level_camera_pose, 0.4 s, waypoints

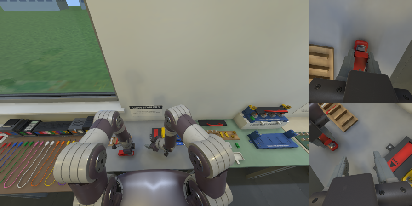R -40 767 347, -59 71 39, 53 -2 85, 56. L -189 838 309, 0 100 1, 4 1 -100, 28. Base. Camera 890, 0 70 71, 100 0 0
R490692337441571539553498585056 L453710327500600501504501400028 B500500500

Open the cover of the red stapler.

R468703328428569507507498600056 L453710327500600501504501400018
